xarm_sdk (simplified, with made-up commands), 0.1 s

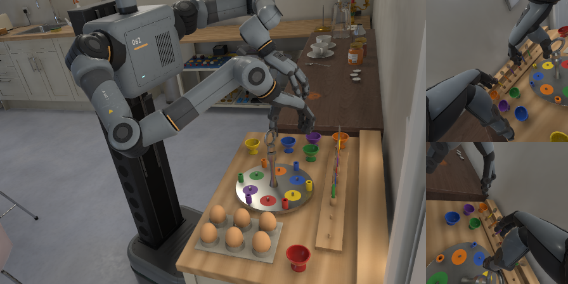R 602 -6 176, 0 -1 -100, 63 78 -1, 65, tips 19 5 124, 27 86 125, 6 86 125, -16 86 121. L 521 138 211, 0 0 -100, -100 0 0, 96, tips 17 13 122, 29 -106 123, 6 -107 125, -18 -107 121. Base. Camera 971 -782 655, -56 66 -50, 81 57 -14
right.set_servo_cartesian([601.6, -5.6, 175.7, -179.7, 0.5, 140.9])
right.set_gripper_position(572)
right.move_thumb(18.9, 5.1, 123.5)
right.move_index(27.1, 86.2, 124.7)
right.move_middle(5.6, 86.1, 124.8)
right.move_ring(-16.1, 86.1, 121.4)
left.set_servo_cartesian([520.5, 138.0, 211.4, -180.0, 0.0, -90.0])
left.set_gripper_position(850)
left.move_thumb(16.9, 12.6, 122.0)
left.move_index(29.1, -106.0, 123.5)
left.move_middle(5.6, -106.9, 124.6)
left.move_ring(-18.0, -107.0, 121.0)
base.move(0.0, 0.0, 0.0)

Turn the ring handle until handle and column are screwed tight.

right.set_servo_cartesian([622.6, -16.7, 175.5, -179.7, 0.5, 142.4])
right.set_gripper_position(549)
right.move_thumb(17.4, 8.2, 123.5)
right.move_index(27.3, 86.3, 125.3)
right.move_middle(5.6, 86.3, 124.8)
right.move_ring(-15.8, 86.3, 121.4)
left.set_servo_cartesian([520.9, 137.7, 211.2, -180.0, 0.0, -90.0])
